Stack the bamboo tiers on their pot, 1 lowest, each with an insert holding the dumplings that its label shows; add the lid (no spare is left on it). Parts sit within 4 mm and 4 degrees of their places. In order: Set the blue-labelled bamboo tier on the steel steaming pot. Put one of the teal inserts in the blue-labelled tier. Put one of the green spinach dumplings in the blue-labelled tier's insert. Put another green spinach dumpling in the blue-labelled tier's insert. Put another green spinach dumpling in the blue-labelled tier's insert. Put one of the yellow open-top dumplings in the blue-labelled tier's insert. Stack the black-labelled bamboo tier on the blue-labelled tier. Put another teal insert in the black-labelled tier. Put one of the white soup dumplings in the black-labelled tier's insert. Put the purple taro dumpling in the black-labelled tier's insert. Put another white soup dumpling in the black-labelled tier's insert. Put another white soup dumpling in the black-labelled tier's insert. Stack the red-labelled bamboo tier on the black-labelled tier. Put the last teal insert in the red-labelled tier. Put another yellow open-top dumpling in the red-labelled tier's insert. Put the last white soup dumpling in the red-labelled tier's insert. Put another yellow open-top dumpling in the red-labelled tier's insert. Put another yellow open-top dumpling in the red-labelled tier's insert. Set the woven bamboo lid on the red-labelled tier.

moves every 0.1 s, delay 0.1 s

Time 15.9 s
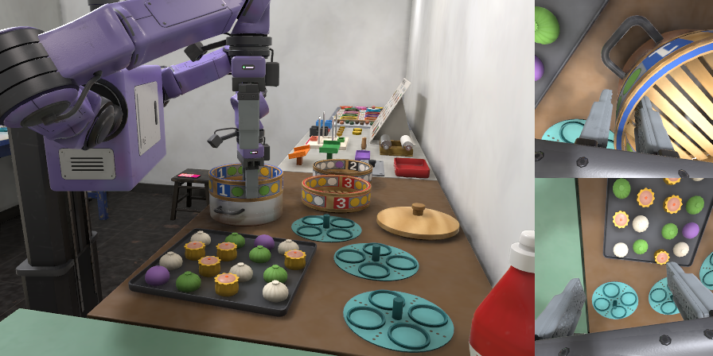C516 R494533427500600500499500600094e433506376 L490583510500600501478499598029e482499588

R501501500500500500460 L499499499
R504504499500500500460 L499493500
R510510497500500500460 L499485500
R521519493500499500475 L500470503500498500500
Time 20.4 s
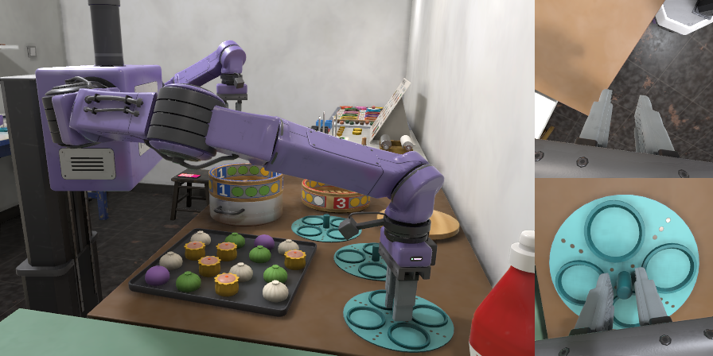C516 R554600408500600500494500600027e474521398 L472555609500600501401500484029e402536638

hold
R500500501500500500497
hold
R500500500500500500497
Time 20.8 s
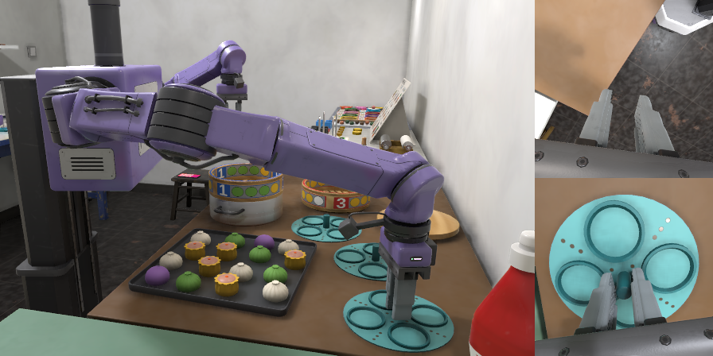C516 R554600408500600500494500600021e474521398 L472555609500600501401500484029e402536638

hold
R500500500500500500497
hold
R500500500500500500497
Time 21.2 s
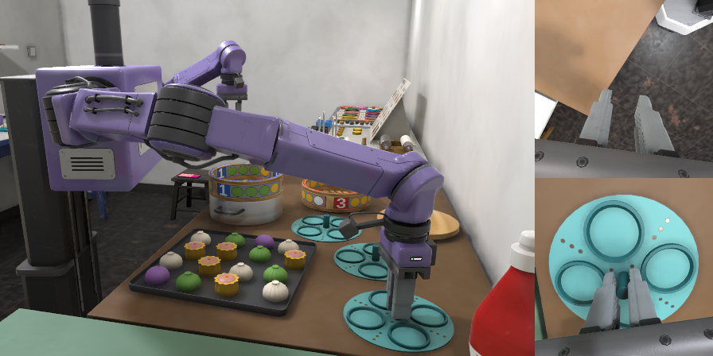C516 R554600408500600500494500600016e474521398 L472555609500600501401500484029e402536638

hold
R500498500
R500493500500500500497
R500485500
R499472500
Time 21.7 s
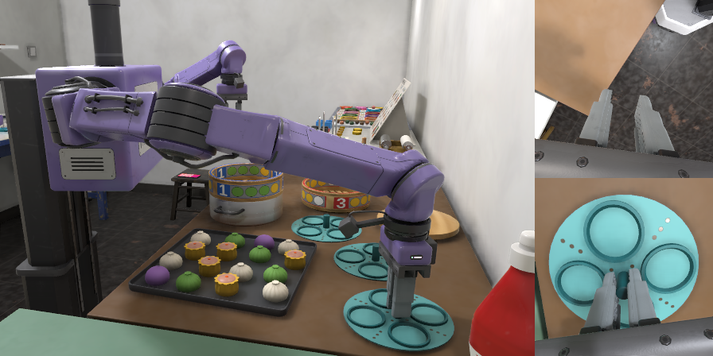C516 R554599408500600500494500600015e474521398 L472555609500600501401500484029e402536638

R498460502e493486494
R493455510500499500500
R488456520500498500500
R480461535500497500500
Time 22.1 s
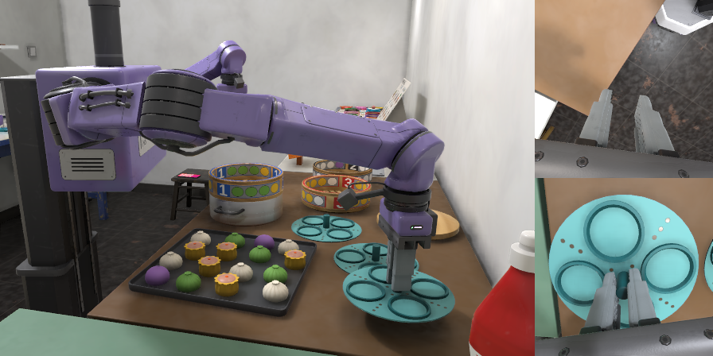C516 R553586410500600500493500600015e472517396 L472555609500600501401500484029e402536638

R474466545500496500500
R469472552500495500500e489483493
R467476555500495501500e492487496
R467480556500495501500e495486500
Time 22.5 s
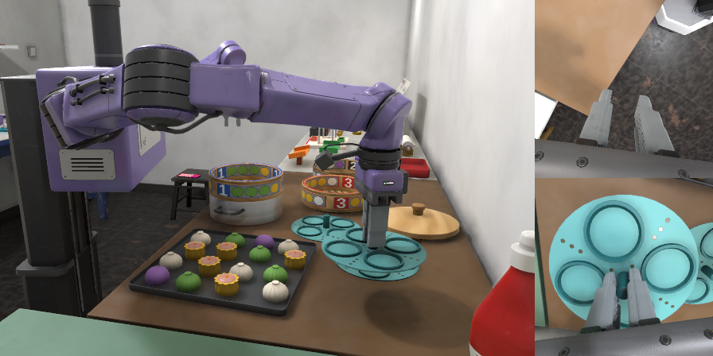C516 R544575425501600500489501599015e467509393 L472555609500600501401500484029e402536638

R467482557501495501500e498485504
R466484558501494501500e501484507
R465485559501494501500e503484510
R465487559500494501500e506485513
